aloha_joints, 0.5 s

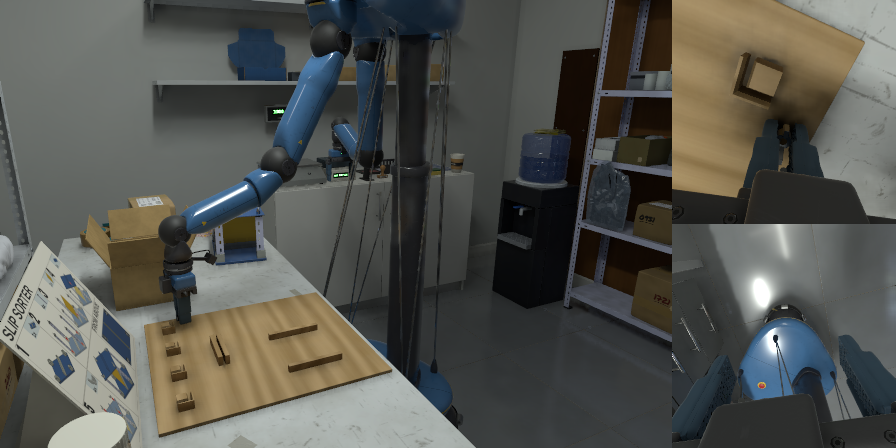R joints 52 -9 121 0 -112 0, 260 -442 188, 0 0 -100, -78 -62 0, 94. L joints 57 24 50 0 -73 -3, 337 614 22, 0 1 -100, 81 -59 0, 13. Torso joints 774. Base. Camera -352 1504 573, 30 -91 -28, -95 -31 0
[0.997, 0.411, 0.874, -0.003, -1.280, -0.060, 0.14, 0.900, -0.153, 2.115, -0.001, -1.960, -0.001, 1.00, 0.774, 0.000, 0.000, 0.000]

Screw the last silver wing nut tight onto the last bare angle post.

[0.996, 0.366, 1.049, -0.002, -1.411, -0.060, 0.00, 0.901, -0.153, 2.114, -0.001, -1.959, -0.002, 1.00, 0.774, 0.000, 0.000, 0.000]
